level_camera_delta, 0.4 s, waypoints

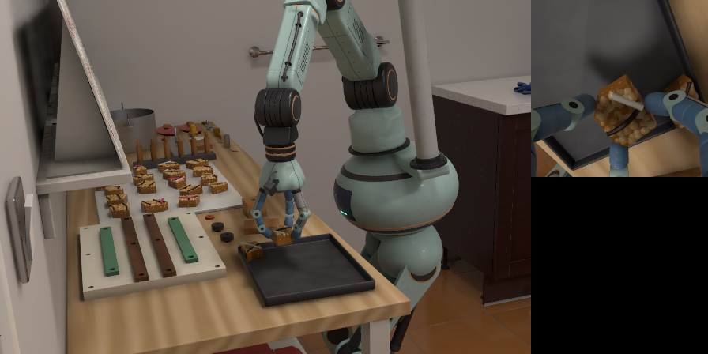R 11 493 1299, 0 100 0, -70 0 71, 48, tips 0 -32 146, 29 16 146, -28 16 147. Base. Camera 1418, -2 28 96, 100 6 0

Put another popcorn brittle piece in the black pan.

R502503497500503499485t500502499i497499500m503498499 B500500500
